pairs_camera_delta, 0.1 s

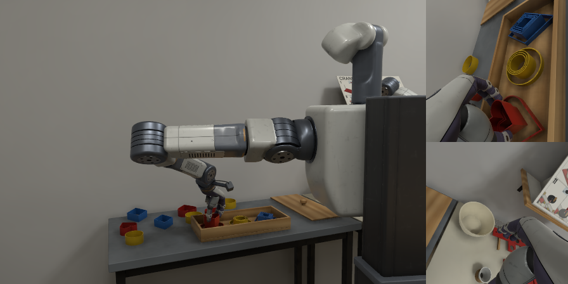R 657 -26 1367, 3 99 11, -6 -11 99, 96, tips 15 -12 123, 21 106 124, 4 106 125, -13 107 122, -28 104 102. L 3 284 1234, -15 97 21, -52 10 -85, 49, tips 15 -14 124, 24 -79 126, 6 -77 125, -10 -42 56, -22 -42 51. Base. Camera 1281, -3 -99 -11

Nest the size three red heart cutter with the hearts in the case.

L: position x=+0 y=+15 z=+2 rotation rx=+0.1 ry=+0.0 rz=+0.0 grip=-15 thumb thumb_x=+1 thumb_y=-9 thumb_z=-1 index index_x=+0 index_y=+6 index_z=-1 middle middle_x=+0 middle_y=+4 middle_z=-1 ring ring_x=+0 ring_y=+0 ring_z=+0 little little_x=+0 little_y=+0 little_z=+0 | base forward=+0 left=+0 turn_left=+0.0
